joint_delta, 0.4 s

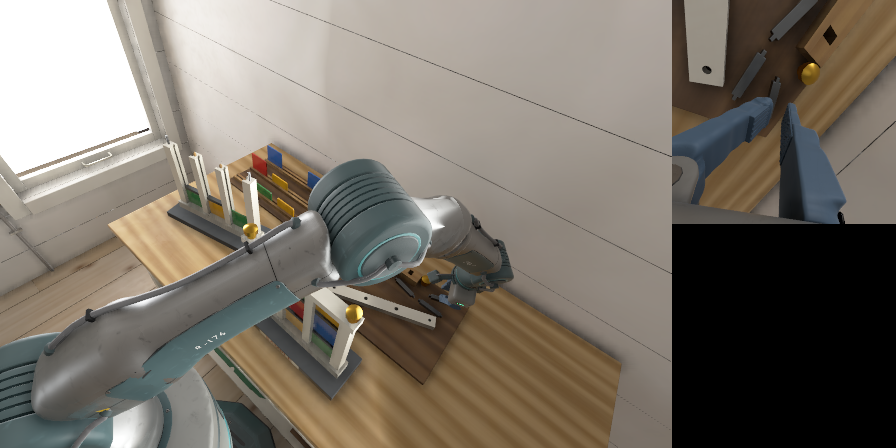R joints 32 58 73 25 37 23, 690 -335 800, 34 9 -94, 90 26 35, 16. Torso joints 144. Base. Camera 115 -279 1500, 60 32 -73, 56 -82 11

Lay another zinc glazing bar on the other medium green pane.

R499503500502496499500 B500500500
